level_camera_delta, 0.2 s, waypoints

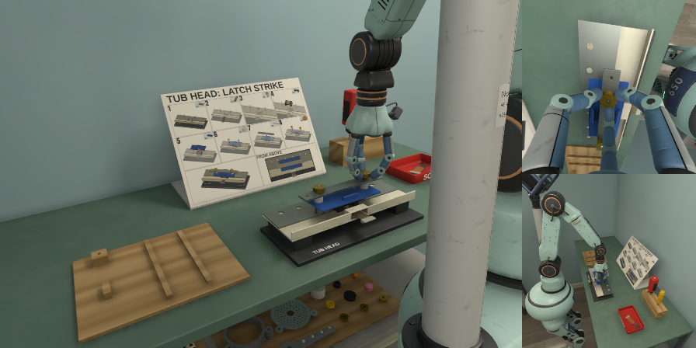R 216 309 727, 0 100 0, 9 0 -100, 22, tips 0 -20 147, 16 9 147, -16 9 147. Base. Camera 422, -2 39 92, 100 4 0

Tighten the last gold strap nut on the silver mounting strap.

R500500500500525500483t500514493i483490490m516491491
